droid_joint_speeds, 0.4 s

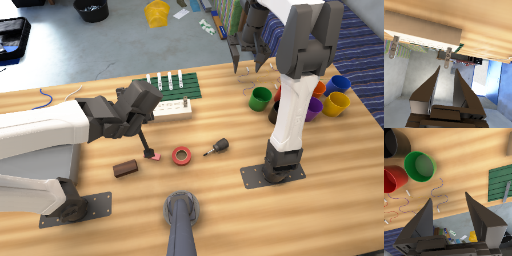R joints -1 28 71 84 87 2, 398 -296 919, -4 6 -100, 6 100 6, 75. L joints 62 -14 132 24 136 43, 293 76 911, 84 -4 -54, 4 100 -1, 34. Camera -94 -12 1429, 50 -9 -86, -18 -98 0

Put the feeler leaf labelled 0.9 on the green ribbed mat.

[0.00, 0.00, 0.00, 0.00, 0.00, 0.00, 0.00, -0.01, 0.02, 0.01, -0.06, 0.00, -0.02, 0.54]
